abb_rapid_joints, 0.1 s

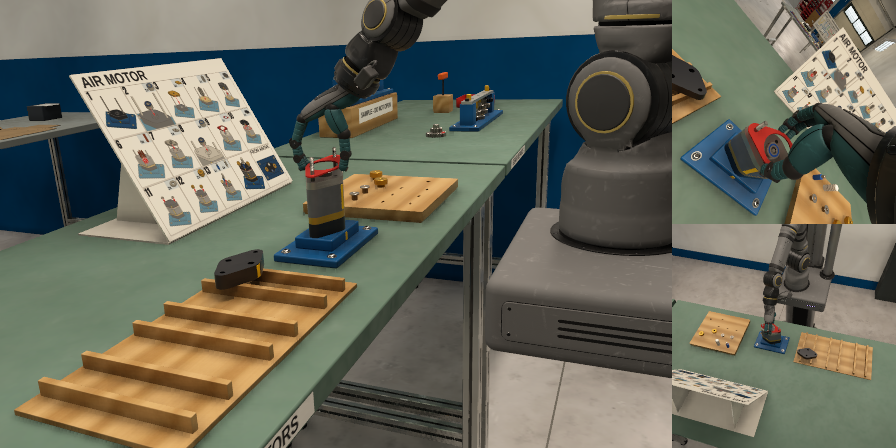R joints 26 -1 18 130 24 16 -31, 454 -27 123, 0 0 -100, 100 2 0, 49, tips 12 7 105, 18 69 105, 3 69 105. Torso joints 562. Base. Camera 50 783 306, 41 -86 -29, -91 -42 -5
MoveAbsJ [26.3,-1.3,17.8,130.0,23.6,15.9,-30.5], vmax, fine, tool0;
g_MoveTo 48.9;
Set_thumb [12.3,7.5,104.5];
Set_index [18.4,68.8,105.4];
Set_middle [3.2,69.2,105.3];
Set_torso [561.5];
Set_base [0.0,0.0,0.0];

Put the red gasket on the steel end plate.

MoveAbsJ [26.1,0.2,17.6,131.0,25.9,13.5,-33.2], vmax, fine, tool0;
g_MoveTo 34.3;
Set_thumb [12.2,10.4,104.5];
Set_index [17.9,66.7,105.2];
Set_middle [3.1,69.0,105.2];
